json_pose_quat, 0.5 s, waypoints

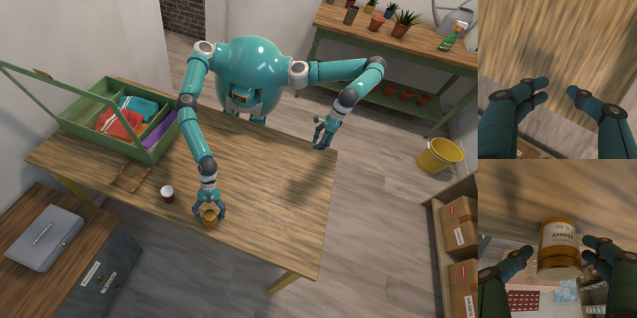R 755 -18 43, 47 15 -87, -29 96 1, 68, tips 0 -43 145, 12 42 147, -12 42 146. L 392 363 223, 21 -17 -96, -96 -22 -17, 25, tips 0 22 146, 12 -20 147, -12 -21 146. Base. Camera 1131 89 1021, -58 -4 -81, -20 98 9
{"right": {"position": [0.755, -0.018, 0.043], "rotation": [0.252, -0.142, 0.956, 0.042], "gripper": 0.068, "thumb": [0.000, -0.043, 0.145], "index": [0.012, 0.042, 0.147], "middle": [-0.012, 0.042, 0.146]}, "left": {"position": [0.392, 0.363, 0.223], "rotation": [0.002, -0.768, 0.626, -0.136], "gripper": 0.025, "thumb": [0.000, 0.022, 0.146], "index": [0.012, -0.020, 0.147], "middle": [-0.012, -0.021, 0.146]}, "base": [0.000, 0.000, 0.000]}

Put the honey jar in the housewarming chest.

{"right": {"gripper": 0.050, "thumb": [0.000, -0.033, 0.145], "index": [0.012, 0.033, 0.147], "middle": [-0.012, 0.033, 0.146]}, "left": {"gripper": 0.026, "index": [0.012, -0.021, 0.146], "middle": [-0.012, -0.021, 0.147]}}
